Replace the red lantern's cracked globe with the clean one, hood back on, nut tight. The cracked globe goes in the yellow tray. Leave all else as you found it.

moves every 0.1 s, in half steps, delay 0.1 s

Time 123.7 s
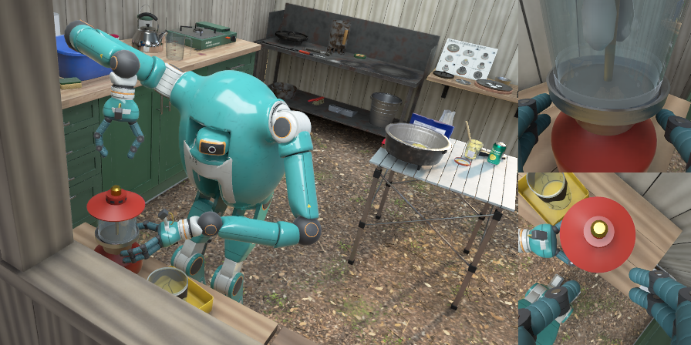C529 R422637521497595468403489478050t500466645i512533646m488533647e371583599 L437699500405527482482500598108t500563645i512438647m488437647e569690525

R485480591470484506500 L587448501503500482500
R487484572474488505500 L581436495505500476500
R491490552481490504500 L580432492506502472500
R494494526 L577432489506502472500
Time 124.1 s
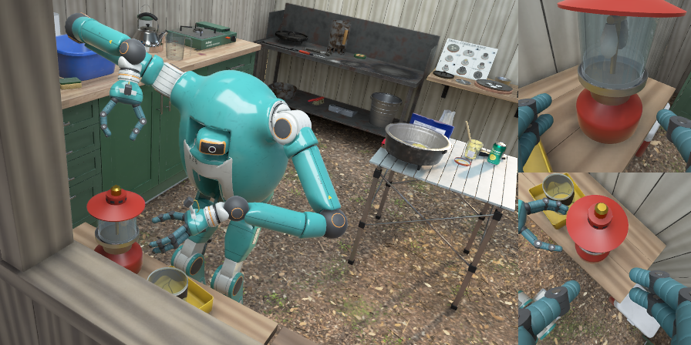C529 R419633538497585447406480472050t500466645i512533646m488533647e365585621 L456688500410540483481500598108t500563645i512438647m488438647e584674518

L577432489506500472500
R501500498500500500500 L577432489505500470500
L577432489505500470500e549350484
L577432489504500472500
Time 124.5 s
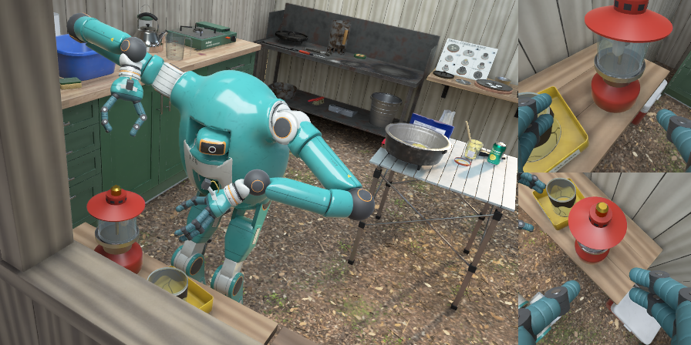C529 R419633540498584445407479471050t500466645i512533646m488533647e365586623 L474674497421559485482500598108t500563645i512438647m488438647e595644511

L572438491506502474500
L559450492506502479500
L541464494504500484500
L522482498
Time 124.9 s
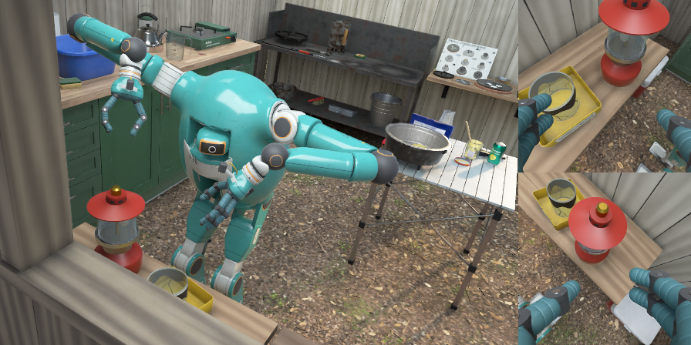C529 R419633540498584445407479471050t500466645i512533646m488533647e365586623 L487663496431572487482500598108t500563645i512438647m488438647e601624515

L506494500501500496500
hold
R500500500
hold
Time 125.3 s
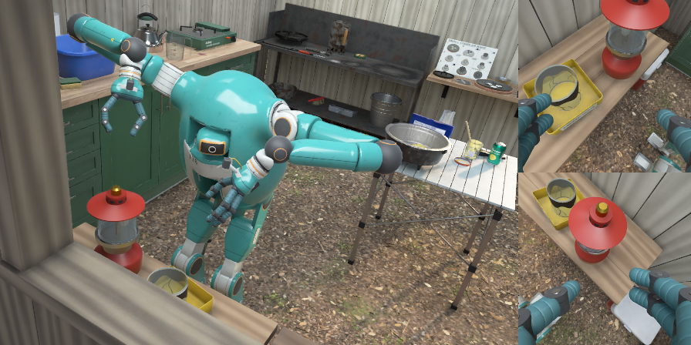C529 R419633540498584446407479471050t500466645i512533646m488533647e365586623 L490660496434575488482500598108t500563645i512438647m488438647e602620516

hold
hold
hold
hold
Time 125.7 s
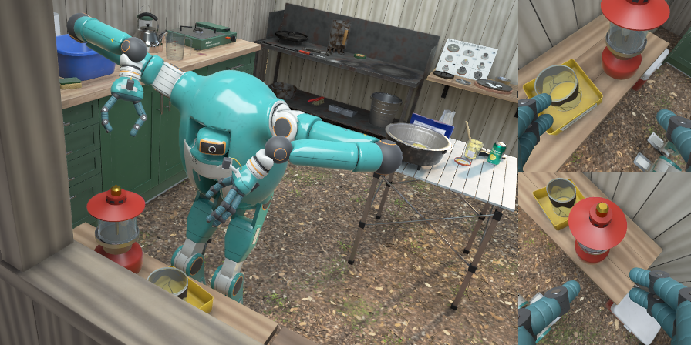C529 R419633540498584446407479471050t500466645i512533646m488533647e365586623 L490661496434575488482500598108t500563645i512438647m488438647e601620516

hold
hold
hold
hold
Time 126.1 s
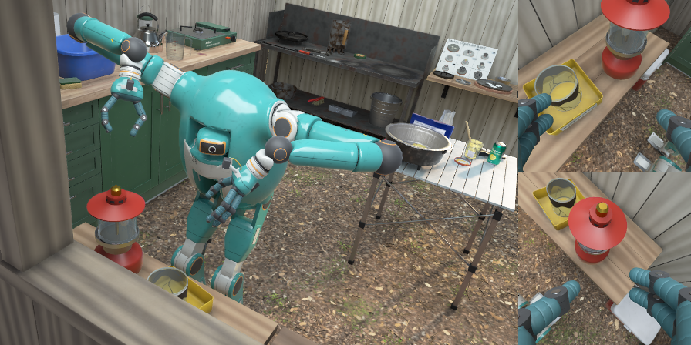C529 R419633540498584446407479471050t500466645i512533646m488533647e365586623 L490661496434574488482500598108t500563645i512438647m488438647e601620516

done
